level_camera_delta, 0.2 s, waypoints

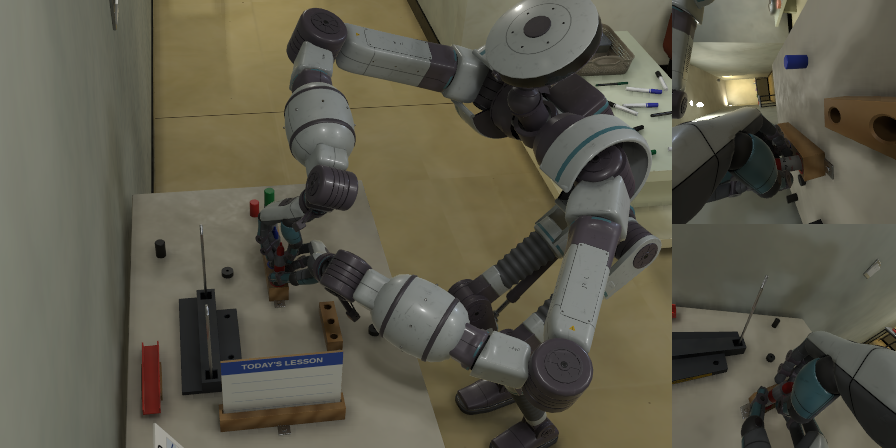R -73 1265 1486, 0 100 0, -78 0 62, 18, tips 17 38 153, 35 76 155, 10 78 154. L -73 1313 1483, -82 53 23, -27 0 -96, 17, tips 19 -39 153, 35 -79 154, 8 -75 155. Base. Camera 1384, 2 62 78, 100 -4 0

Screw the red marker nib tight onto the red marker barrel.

R500499500500500500507t501495500i500507500m500505500 L501499498500499500507t500506499i500495500m500494499 B500500500
